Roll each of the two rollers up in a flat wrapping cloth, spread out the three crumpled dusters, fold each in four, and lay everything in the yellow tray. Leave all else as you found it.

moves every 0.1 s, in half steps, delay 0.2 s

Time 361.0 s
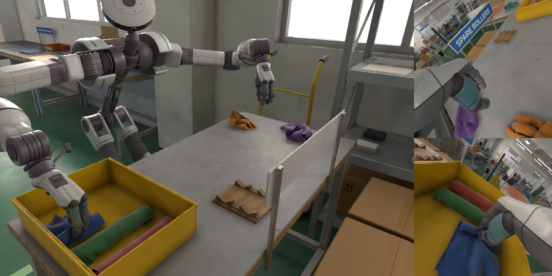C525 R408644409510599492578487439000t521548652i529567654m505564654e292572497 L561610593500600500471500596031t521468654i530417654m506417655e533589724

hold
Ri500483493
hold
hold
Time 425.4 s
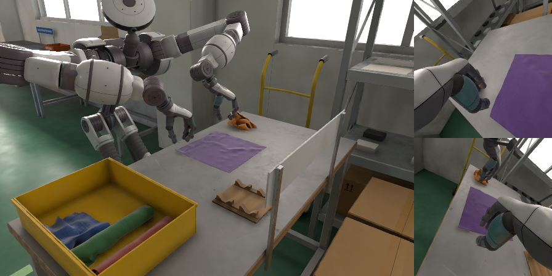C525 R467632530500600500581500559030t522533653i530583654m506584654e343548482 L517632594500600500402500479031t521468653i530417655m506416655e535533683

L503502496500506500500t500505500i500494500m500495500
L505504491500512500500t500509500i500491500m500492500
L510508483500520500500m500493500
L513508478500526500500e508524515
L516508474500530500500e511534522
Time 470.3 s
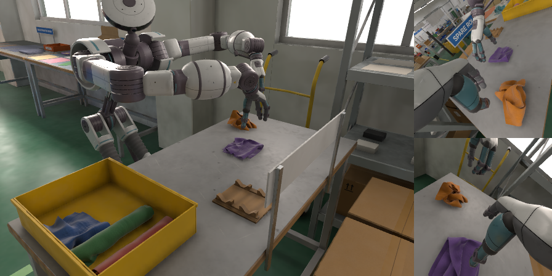C525 R547625563500600500568500573119t522486652i530627654m506630655e426568502 L557612628500600500479500598030t522467653i530417654m506417654e513564759

R488506486500516500500t500511500i500494499m500490500
R488506484500520500500t499510500m500490500
R486508482500522500500t499510500i500494499m500489500e478480487
R486508482500522500500t500510500i500493500m500489500
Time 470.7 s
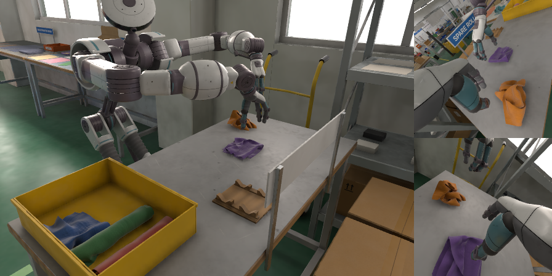C525 R546626561500600500575500566100t522500654i530618656m506622655e423567499 L557612628500600500479500598030t522467653i530417654m506417654e513564759

R486508482500520500500t500511500i500491500m500489500
R486508482500522500500t500510500i500490500m500490500
R488508482500522500500t500509500i500490500m500490500
R488508482498522500500t500508500i500490500m500489500
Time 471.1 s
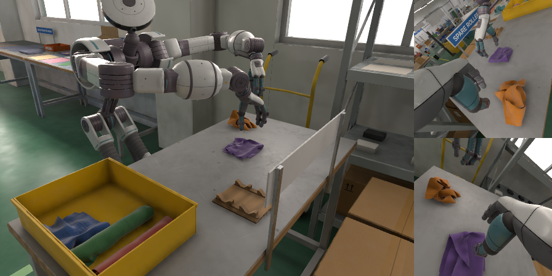C525 R543628557499600500584500554075t521512654i530609655m506608655e418563497 L557612628500600500479500598030t522467653i530417654m506417654e513564759

R486508484498522500500t500508500i500490500m500489500
R486506482500522498500t500508500i500489500m500489500e479480491
R486508482500522500500t500509500i500489500m500489500e483478494
R488508482500522500500t500508500i500494500m500495500
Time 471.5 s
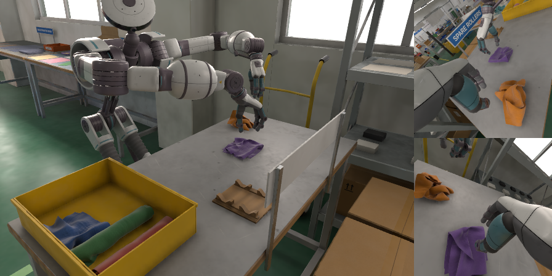C525 R541629554499600500591501541054t521522654i529597655m506596655e414560494 L557612628500600500479500598030t522467653i530417654m506417654e513564759

R488508482500522500500t500503500i500494500m500495500
R486508482500522500500i500497500m500499500
R486510482498520500500t501505498i500494498m500497499
R488510482498520500500t500502500i500498500m500499500
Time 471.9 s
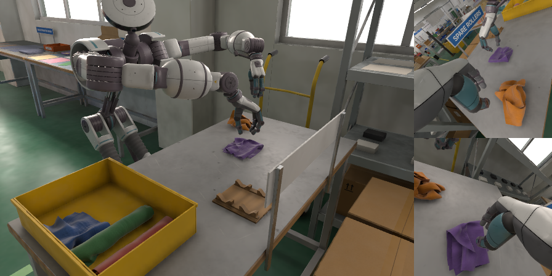C525 R538631549500600500597500524032t521532654i529585655m506584655e410557493 L557612628500600500479500598030t522467653i530417654m506417654e513564759

R488512484500522500500t500503500i500497500m500499500
R488512482500522500500t500506498i500496499m500498499
R488512482500522500500t500499500i500501500m499500500e490494497
R488512482500522500500m500501500
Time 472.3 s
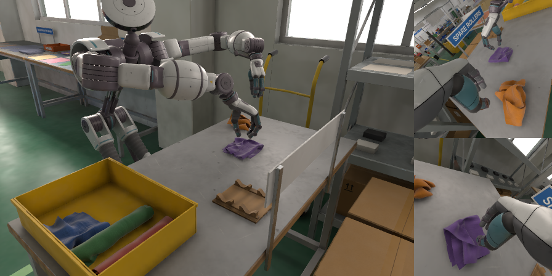C525 R535633546500600500600500509026t522535653i529581655m506582654e408556492 L557612628500600500479500598030t522467653i530417654m506417654e513564759

R490514484498522500500m500501501
R488518484498522502500
R490514484500522500500
R490512483500522500500
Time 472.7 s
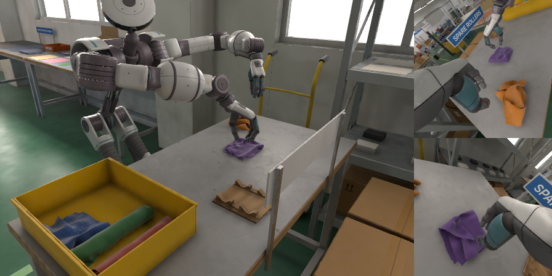C525 R533636542500600500600500493027t521534653i529581655m506582654e406556491 L557612628500600500479500598030t522467653i530417654m506417654e513564759

R488514484500522500500
R488518484498522500500e500500500
R488520484498520500500e500500500
R492520487500518500500e502506500
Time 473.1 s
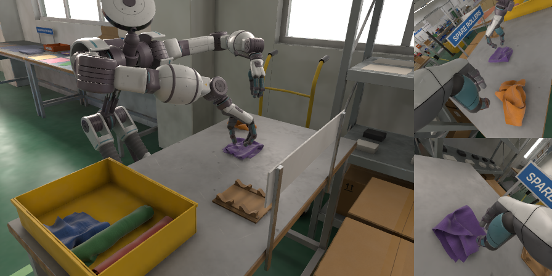C525 R531638538500600500597500477027t521534653i529582655m506582655e405558490 L557612628500600500479500598030t522467653i530417654m506417654e513564759

R491522489500514502500e500516498
R495520493500508502500e504510501
R498518498
R502508498
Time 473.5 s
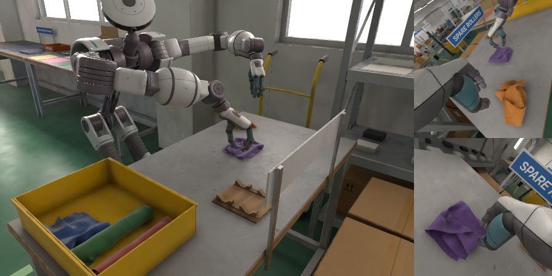C525 R529643536500600500593500464027t521534653i529582655m506582655e405559490 L557612628500600500479500598030t522467653i530417654m506417654e513564759

R500506500
hold
hold
R500506502500502500500
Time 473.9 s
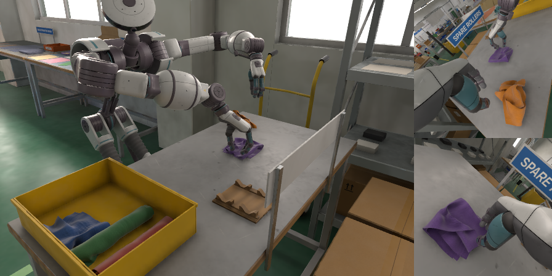C525 R529645535499600500593501463027t521534653i529582655m506582655e405560490 L557612628500600500479500598030t522467653i530417654m506417654e513564759

R502512502
R501520504500502500500
R503522505
R501518504500502500500
R502512502
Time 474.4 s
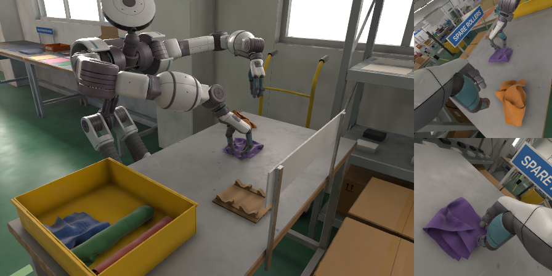C525 R529647536499600500593501462027t521534653i529582655m506582655e406562490 L557612628500600500479500598030t522467653i530417654m506417654e513564759

hold
Ri501501500
R500506500500500500500
hold
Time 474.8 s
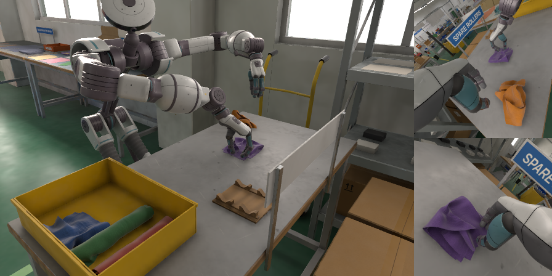C525 R529650536500600500592500461027t521534653i529581654m506582655e407563491 L557612628500600500479500598030t522467653i530417654m506417654e513564759

hold
R497506504500502500500t500498500i500504501m500502500
R497506504500504500500t500494500i500508501m500506499
R495506505500504502500t500489500i500512500m500511499
R495506505500504502500t500485500i500517500m500511500
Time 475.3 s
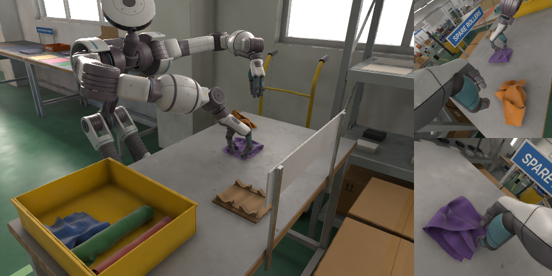C525 R529650536500600500592500460029t521533653i530582654m506583655e407564490 L557612628500600500479500598030t522467653i530417654m506417654e513564759

R495506503500504502500t500483500i500519500m500510501
R497506504500504500500t501482499i500520499m500509500
R495506503500504500500t500490500i500519499m500510500
R495506505500506502500t500494500i500518499m500513500
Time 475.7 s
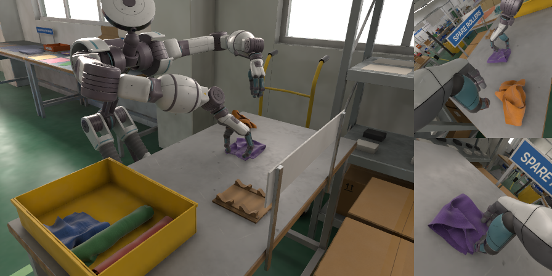C525 R528650537500600500590500457062t521516653i530600654m506597655e407564491 L557612628500600500479500598030t522467653i530417654m506417654e513564759

R495504503t500495501i501516499m500515500
R497504506500504502500t500493500i501514498m500516499
R495504503502504500500t500491500i501512498m500517499e504494503
R495504503502506500500t500492500i500501501m500514499e504492503
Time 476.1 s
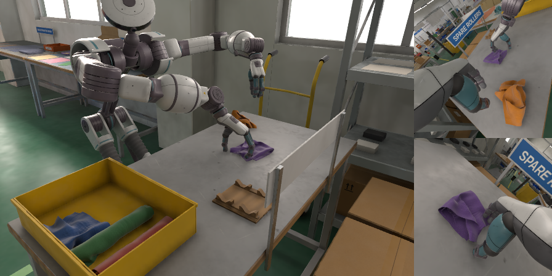C525 R527650538500600499589500455089t521506653i530620653m506611654e408564491 L557612628500600500479500598030t522467653i530417654m506417654e513564759

R496502501i499493503e504496503
R497502504500504502500i499490503m500503500e502502500
R495502503500504502500i499492502m500499501
R495502505500506502500i500494501m500497501
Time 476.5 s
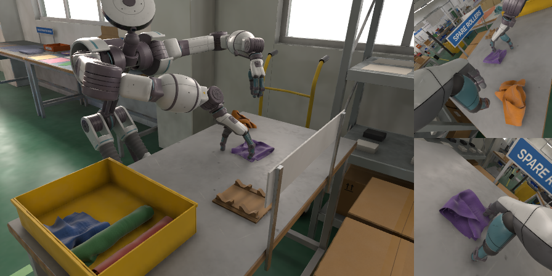C525 R526650539501600500587499451111t521496653i530625654m506629653e408563491 L557612628500600500479500598030t522467653i530417654m506417654e513564759

R495502505502506502500i500494501m501495501
R495504505502504502500i500495500m501495501
R495504505502504502500m500495501
R495504505500504502500m500495500
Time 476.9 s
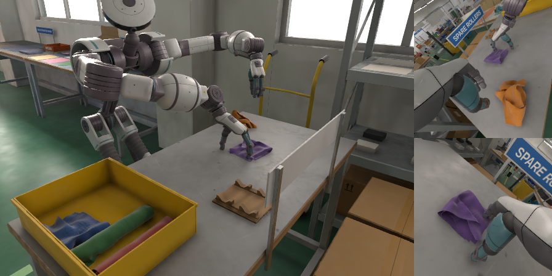C525 R526650540500600500585500448106t521496653i530620655m506625654e409564491 L557612628500600500479500598030t522467653i530417654m506417654e513564759

R495506505500504502500m500496500
R495506503500504502500m500497500
R497504504502506502500i500499501
R495504505i500500501m500498501
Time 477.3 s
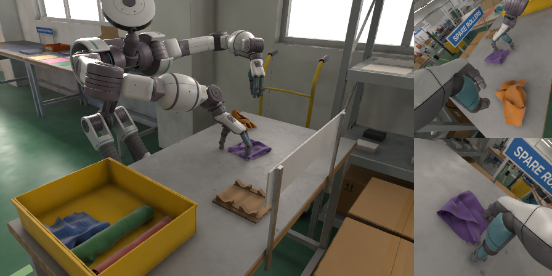C525 R525650541500600499584499446103t521496653i530618654m506621654e409564492 L557612628500600500479500598030t522467653i530417654m506417654e513564759

R495504505502504502500
R495506505502504502500
R495506505502506502500
R495506505i500499500
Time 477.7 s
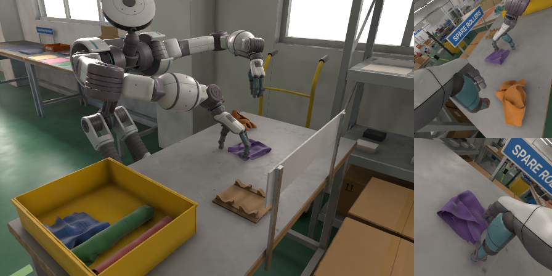C525 R524650542500600500582499443103t521496653i530619655m506620655e410564492 L557612628500600500479500598030t522467653i530417654m506417654e513564759

R497506504500502502500m500498500
hold
hold
Rm500499500
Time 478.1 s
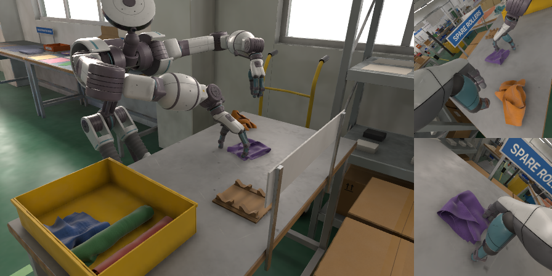C525 R524650542501600499581499441103t521496653i530619655m506620655e411564492 L557612628500600500479500598030t522467653i530417654m506417654e513564759

hold
R498500500
R498492500
R500484500m499500500e498486500
R502476502502500500500i500500499m500501500e500478502
R502470502i500501500
